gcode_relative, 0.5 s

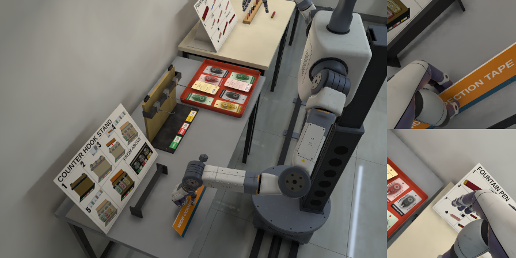R 348 -519 357, 0 0 -100, 100 0 0, 96, tips 15 -12 123, 21 106 124, 4 106 125, -13 107 122, -28 104 102. L 493 479 39, -36 8 -93, -91 18 37, 0, tips 15 -40 122, 23 -54 124, 6 -54 123, -10 -41 60, -22 -40 54. Base. Camera 343 1162 1182, 14 -68 -72, -98 -19 0

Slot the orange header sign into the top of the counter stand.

T2 G91 G1 X-0.3 Y-0.2 Z27.3 A0.0 B0.0 C0.0 S0.1
T2 M100 (thumb) -0.1 -8.7 -4.0
T2 M100 (index) -0.5 4.2 -1.4
T2 M100 (middle) 0.0 5.4 -2.1
T2 M100 (ring) 0.1 -0.1 -1.1
T2 M100 (little) -0.7 0.3 -1.2
